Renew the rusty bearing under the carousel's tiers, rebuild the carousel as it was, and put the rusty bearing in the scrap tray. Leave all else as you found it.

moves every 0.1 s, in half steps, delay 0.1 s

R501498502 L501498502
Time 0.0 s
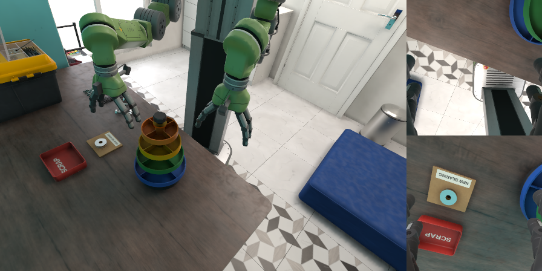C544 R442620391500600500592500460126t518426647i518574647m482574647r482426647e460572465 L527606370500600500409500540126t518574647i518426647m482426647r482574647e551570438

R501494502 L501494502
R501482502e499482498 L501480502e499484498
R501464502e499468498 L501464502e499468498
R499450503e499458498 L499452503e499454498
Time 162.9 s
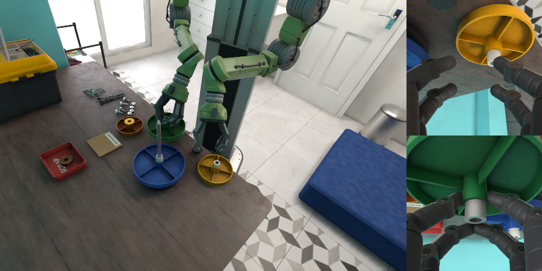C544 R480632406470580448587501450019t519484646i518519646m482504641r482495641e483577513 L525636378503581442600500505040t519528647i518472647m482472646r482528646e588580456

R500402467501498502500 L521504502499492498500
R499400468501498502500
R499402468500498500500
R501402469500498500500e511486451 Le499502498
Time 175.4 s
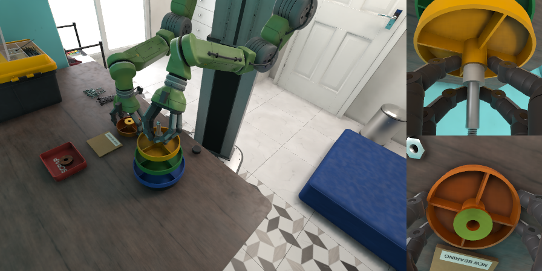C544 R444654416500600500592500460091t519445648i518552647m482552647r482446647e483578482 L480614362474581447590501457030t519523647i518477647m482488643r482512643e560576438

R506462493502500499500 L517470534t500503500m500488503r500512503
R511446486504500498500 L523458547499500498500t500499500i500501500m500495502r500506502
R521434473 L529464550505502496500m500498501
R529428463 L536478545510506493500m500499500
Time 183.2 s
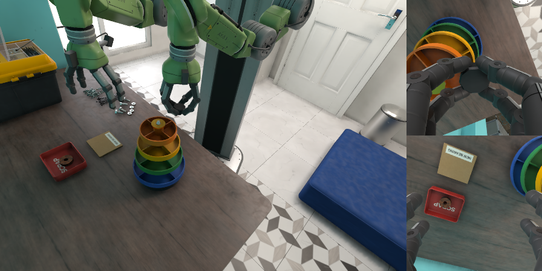C544 R435595381500600500592500462113t519435646i518565647m482565646r482435647e468553448 L492593373500600500593500537003t520508644i518489645m482488645r482512645e546558421

R499500503 L469486475500438500500
L469494475500436500500
L470498476498438501500
L471498480498446501500
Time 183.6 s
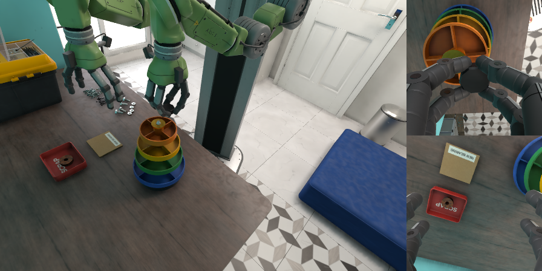C544 R435595381500600500592500462113t519435646i518565647m482565646r482435647e468553448 L485591368500600501566499575003t520508644i518489645m482488645r482512645e539556415

L477496484498456501500
L487496491498468501500
L493498494498480501500
hold
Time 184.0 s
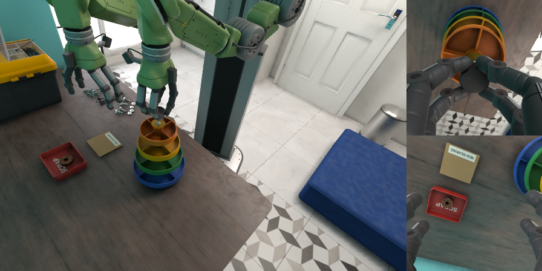C544 R435595381500600500592500462113t519435646i518565647m482565646r482435647e468553449 L480591365501600500545500589003t520508644i518489645m482488645r482512645e535556412

L503496501501498502500
hold
hold
hold
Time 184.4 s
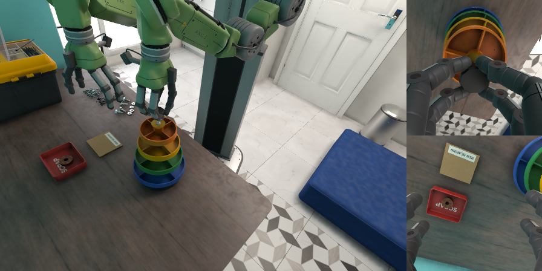C544 R435595381500600500592500462113t519435646i518565647m482565646r482435647e468553448 L480591364500600501544500590003t520508644i518489645m482488645r482512645e535556412

hold
R503498501 L503498503
R504496500
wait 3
L503504503
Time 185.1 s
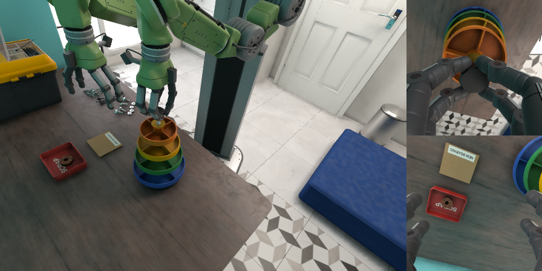C544 R435595381500600500592500462113t519435646i518565647m482565646r482435647e468553448 L480591365500600500544500590003t520509644i518489645m482489645r482512645e535556412

L503510503
L503512501
L503512501
L503510501
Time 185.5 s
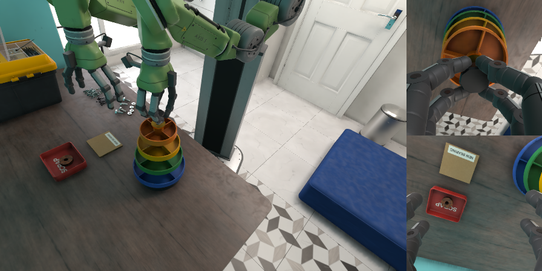C544 R435595381500600500592500462113t519435646i518565647m482565646r482435647e468553448 L480594365500600501544500590003t520508644i518489645m482489645r482512645e535558412

L503510503
hold
L503504501500508500500
L503504501500546500500
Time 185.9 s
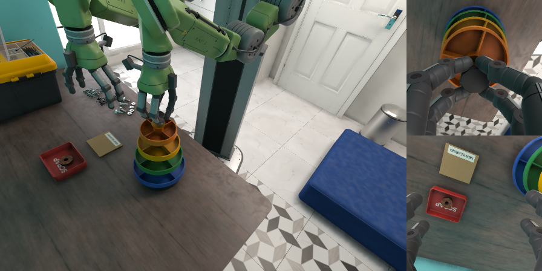C544 R435595381500600500592500462113t519435646i518565647m482565646r482435647e468553448 L481595365500600500546500589002t520508644i518491645m482490644r482513646e536558412

L501504502500586500500
L503504501500606500500
L503504501500610500500
L503504501500610500500
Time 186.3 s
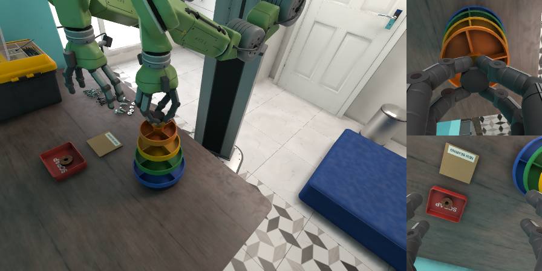C544 R435595381500600500592500462113t519435646i518565647m482565646r482435647e468553448 L480595365500600500593500537002t520508644i518491645m482490644r482513646e536557413

L503504501499610498500
L503504501500610500500
L503504501500612500500
L504504500500610500500
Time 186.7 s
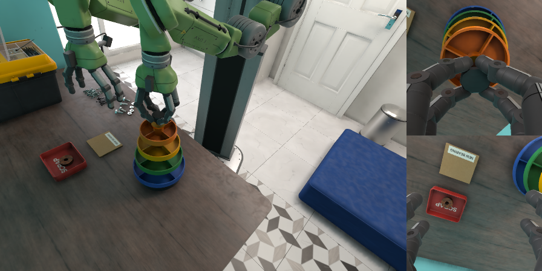C544 R435595381500600500592500462113t519435646i518565647m482565646r482435647e468553448 L481595365500600500591500457002t520508644i518491645m482490644r482513646e536555413

L502504499500610500500
L502504499500610500500
L502504499498612501500
L502504499498612501500
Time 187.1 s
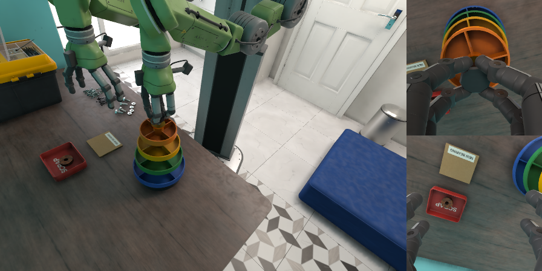C544 R435595381500600500592500462113t519435646i518565647m482565646r482435647e468553448 L481595365500600500531500405002t520508644i518490645m482490644r482513646e537552414

L502504499500610500500
L501504497500610500500
L501504497500610500500
L502504499498612501500
